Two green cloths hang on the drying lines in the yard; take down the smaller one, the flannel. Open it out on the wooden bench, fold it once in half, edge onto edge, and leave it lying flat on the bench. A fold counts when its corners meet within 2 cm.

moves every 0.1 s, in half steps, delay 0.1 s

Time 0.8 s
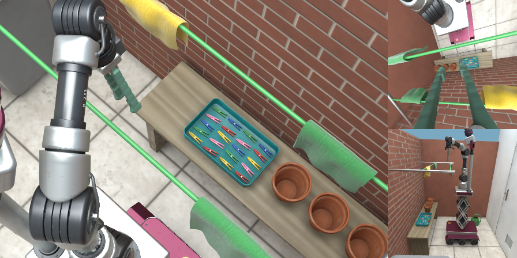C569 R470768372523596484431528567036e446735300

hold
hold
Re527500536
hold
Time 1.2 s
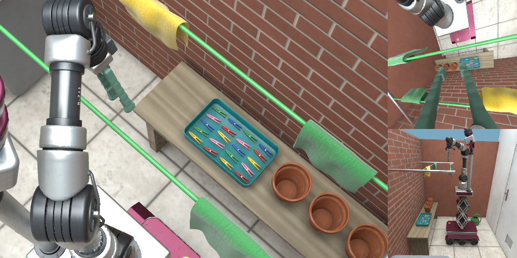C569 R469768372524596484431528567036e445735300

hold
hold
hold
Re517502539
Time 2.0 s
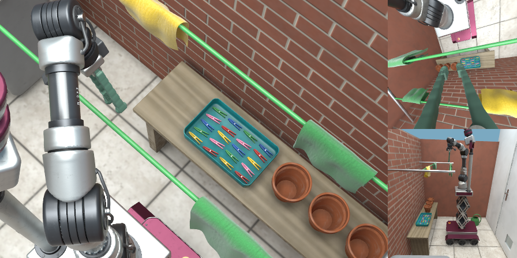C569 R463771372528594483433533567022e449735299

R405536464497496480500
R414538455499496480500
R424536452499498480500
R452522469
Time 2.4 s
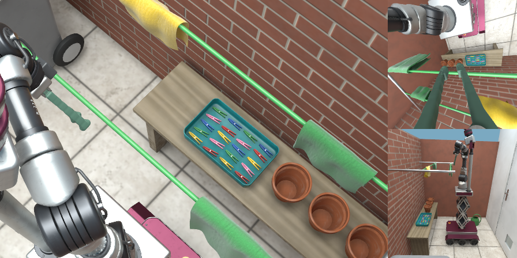C569 R444779363545588482438545564022e448735296

R480508490498500499500
R498500499
hold
hold
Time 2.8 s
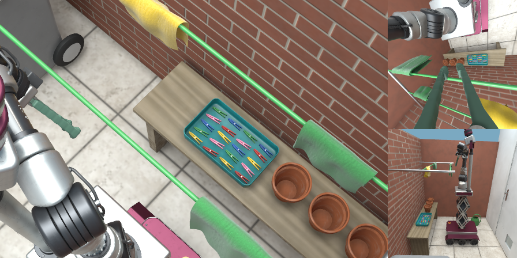C569 R440781361547586482439547564022e447735296

hold
R500498496
hold
hold
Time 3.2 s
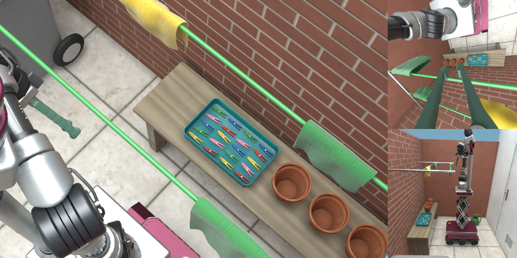C569 R440780361547586482439547564022e447735296

hold
R494500498
hold
R496502499
R494508498e497508518
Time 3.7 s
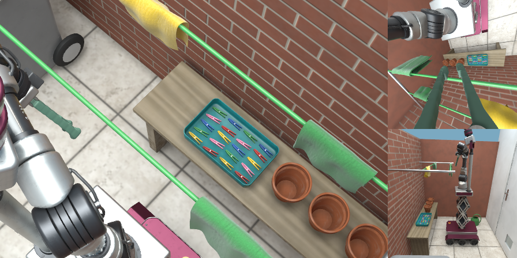C569 R440780361547586482439547564022e447735296

R494516498e497516518
R496524499e497526518
R496528499e497534520
R494536498e497540518
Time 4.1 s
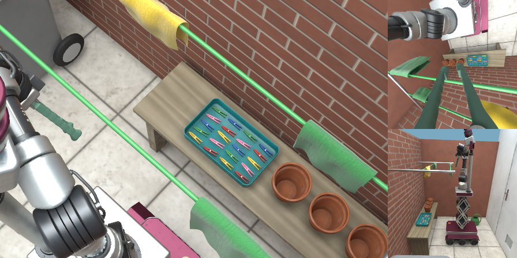C569 R440784361547586482439547564022e447738296

R494544498e497542518
R496548499e498540516
R496544499e498540516
R497542497e498540516
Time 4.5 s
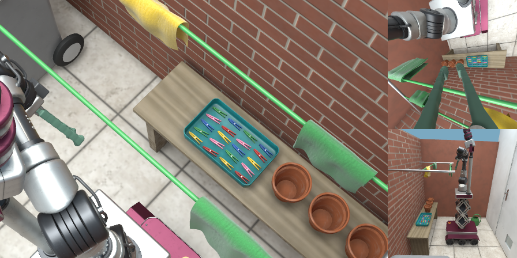C569 R440794361547586482439547564022e447747296

R495540496e498540516
R494538498e497538518
R496534499e497538518
R496536499e497538518
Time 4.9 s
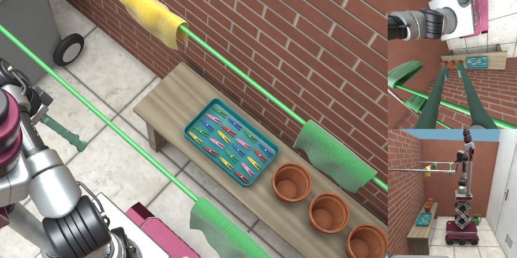C569 R440803361547586482439547564022e447756296

R496536499e497540518
R496538499e497540518
R496540499e497540518
R496540499e498540516
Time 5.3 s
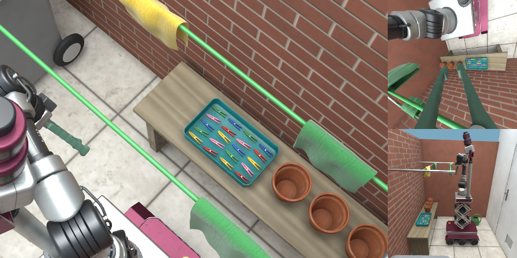C569 R440813361547586482439547564022e447767296

R494540498e496540516
R495538496e496540516
R497540497e498540516
R496540499e498540516
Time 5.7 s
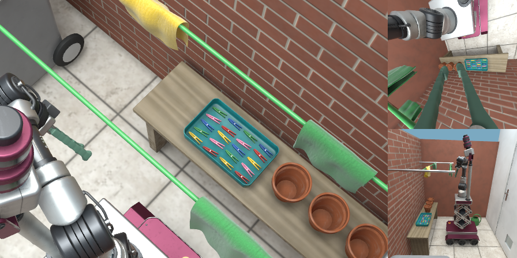C569 R440821361547586482439547564022e447773296

R496538499e497540518
R496540499e498540516
R496540499e498540516
R496540499e498540516
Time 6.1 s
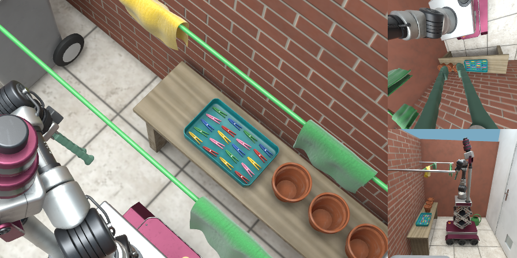C569 R440830361547586482439547564022e447782296

R496538499e498540516
R496538499e496540516
R496540499e496540516
R497540497e498540516
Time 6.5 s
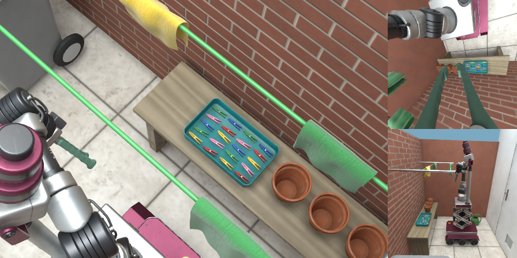C569 R440838361547586482439547564022e447791296

R497540497e498540516
R496540499e498540516
R496540499e498540516
R496540499e498540516
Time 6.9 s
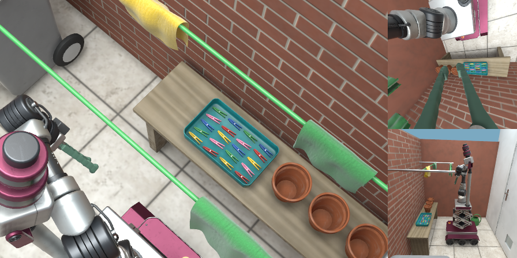C569 R440848361547586482439547564022e447800296

R496538499e498540516
R496538499e496540516
R496534499e496540516
R497526497e498538516
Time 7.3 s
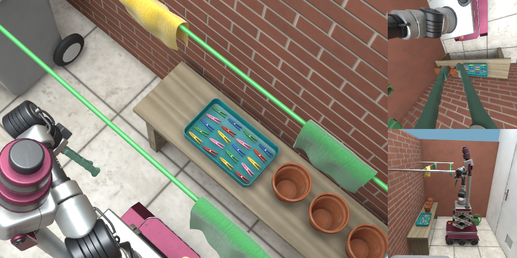C569 R440857361547586482439547564022e447812296

R497520497e498528516
R496512499e498514516
hold
R496502499
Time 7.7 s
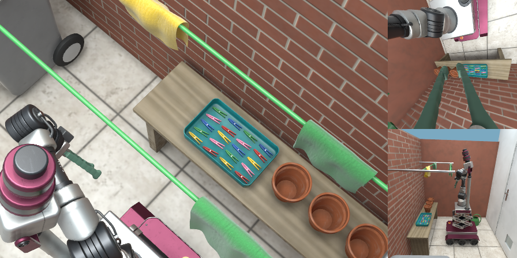C569 R440861361547586482439547564022e447816297

hold
hold
R502502501501500498500
R535502515501506485500
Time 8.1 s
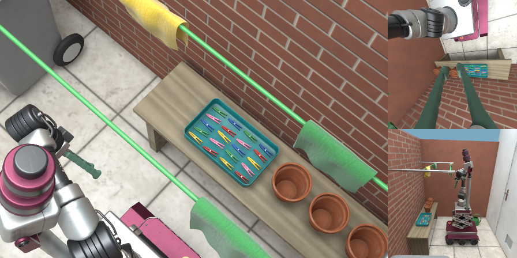C569 R440861361547586482439547564022e447815297

R570500531502514473500
R587498535501518468500
R593494526501518468500
R596488517504518467500
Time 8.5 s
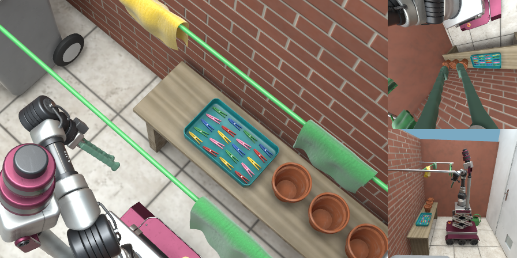C569 R456861367561576476456557570022e447815301

R596482511506518468500
R599478503508518469500
R601476500509518469500
R601472493509518469500
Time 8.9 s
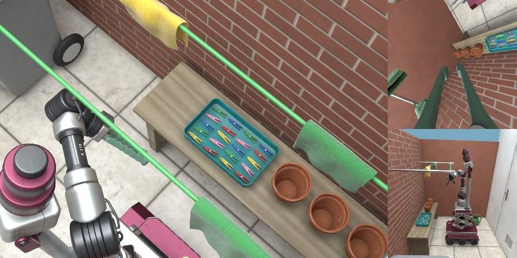C569 R481856369574560469483561577022e447815304

R598468490509518469500
R599466486512518468500
R598466484513518471500
R597464481513516471500
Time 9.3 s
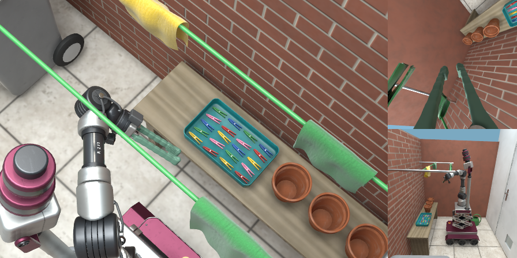C569 R503849367580546461508556583022e449815304

R596462478513516471500
R595462476512516473500
R596460477512516473500
R595460476513516471500
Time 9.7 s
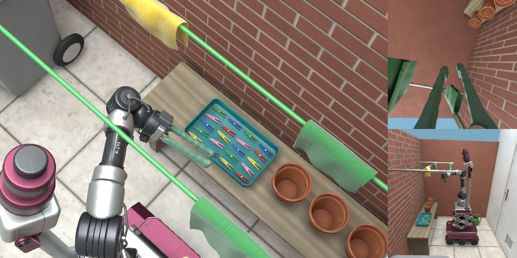C569 R525841363583533455529545585022e450816305

R595460474513516471500
R595460474511514470500
R595462476511514470500
R595462476512514468500
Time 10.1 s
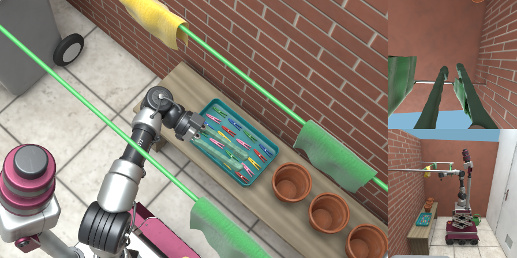C569 R546833358582520447547529583022e453816311

R596464477510514467500
R596464478508514469500
R596466483506514468500
R597470485506514466500
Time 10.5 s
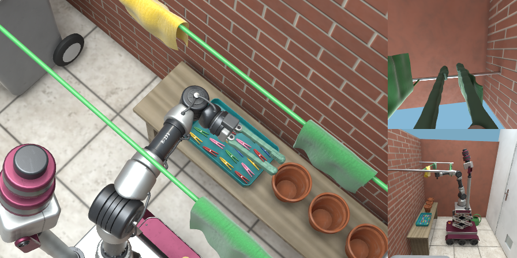C569 R568826353578505438562512578022e460819323

R590476487504512467500
R556484489502506477500
R517492494
hold
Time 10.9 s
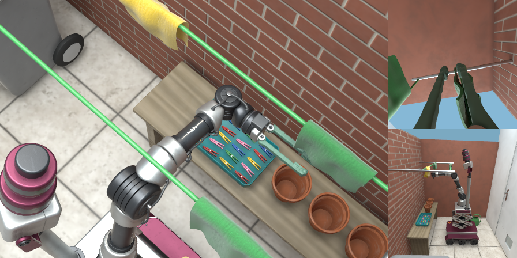C569 R581823352574495433567500574022e467822332

hold
hold
hold
R499498497
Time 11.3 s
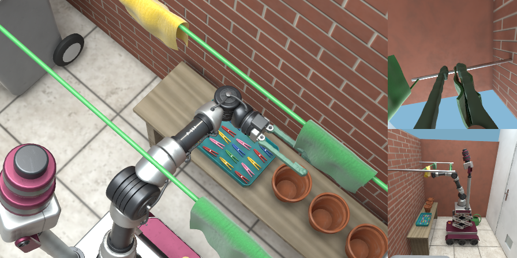C569 R581823352574495433567500574022e467822332

R501498498
hold
hold
R511478489
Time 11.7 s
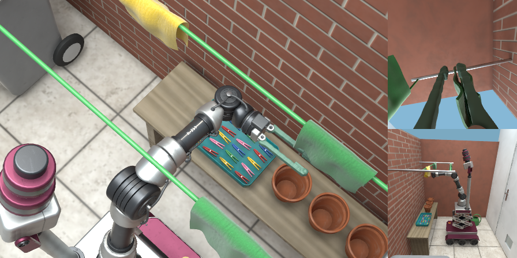C569 R581822352574495433567500574022e467822332

R522458482
R522452481
R516454487
R507454492
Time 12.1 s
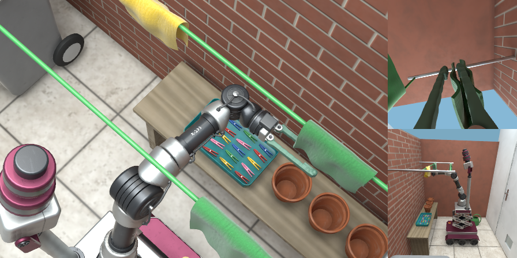C569 R586814349574495433567500574022e469823332

R501456496
R497456497
R495460496
R495474496
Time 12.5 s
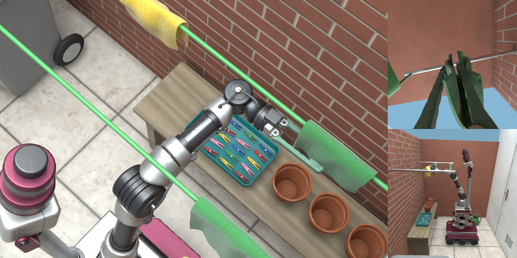C569 R587804349574495433567500574022e471824333

hold
hold
R497498497
hold
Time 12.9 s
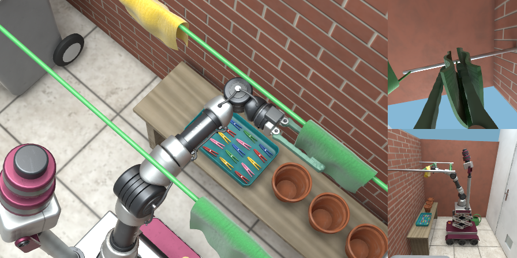C569 R587803349574495433567500574022e471824333

R497498497500500500478
hold
hold
hold
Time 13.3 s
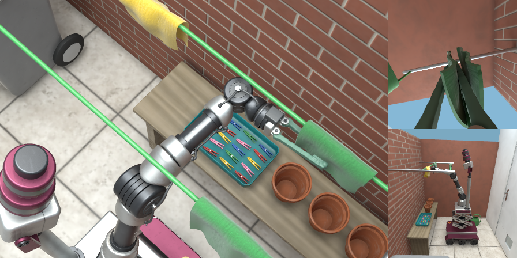C569 R587803349574495433567500574002e471824333

hold
hold
R495496496
hold
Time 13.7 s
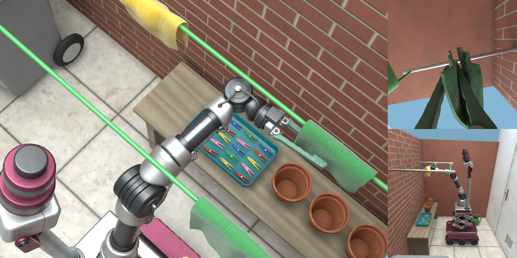C569 R587803349574495433567500574002e471824333

R494496493
R479492477
R461488457
R450494445500500500500
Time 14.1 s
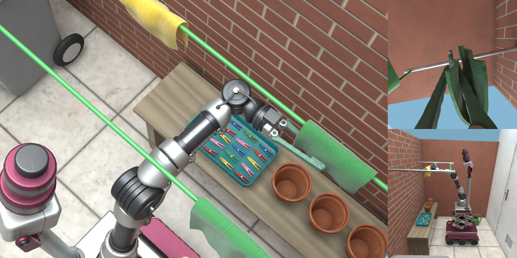C569 R583801344574494434567500575002e468821328

R450506445499500502500
R450516445497502503500
R443522440496502505500
R443536440495500507500
